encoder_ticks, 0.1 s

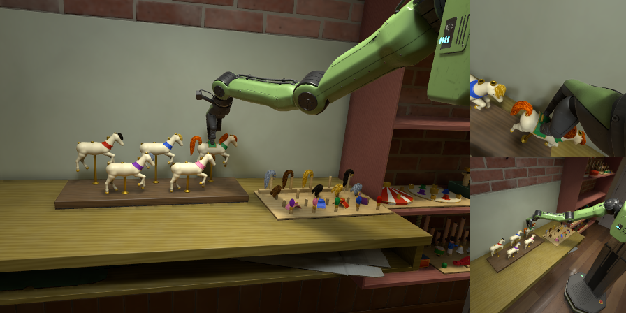R joints 41 38 47 -66 50, 580 -600 179, 5 -2 -100, 35 -93 4, 7, tips 12 26 125, 16 54 126, 6 44 68, -10 41 60. Torso joints 811. Base. Camera 346 519 412, 12 -96 -25, -99 -14 7
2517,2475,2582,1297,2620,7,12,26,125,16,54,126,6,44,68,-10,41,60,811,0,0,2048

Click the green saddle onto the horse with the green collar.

2484,2482,2643,1256,2639,0,16,38,123,17,47,124,6,44,67,-10,42,59,810,0,0,2048
